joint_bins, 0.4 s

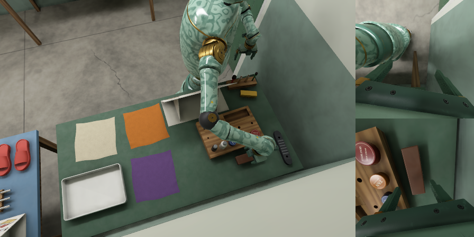R joints 44 77 -51 82 -126 92 -62, 410 -552 900, -1 2 -100, 60 -80 -2, 75. L joints 26 40 -61 135 86 -132 53, 255 154 847, 0 0 -100, 93 36 0, 110. Torso joints 361. Base. Camera 106 -910 2000, -12 37 -92, 95 31 0

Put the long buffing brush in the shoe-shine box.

139 118 119 119 122 131 132 174 128 128 128 128 128 128 128 255 128 128 128 128
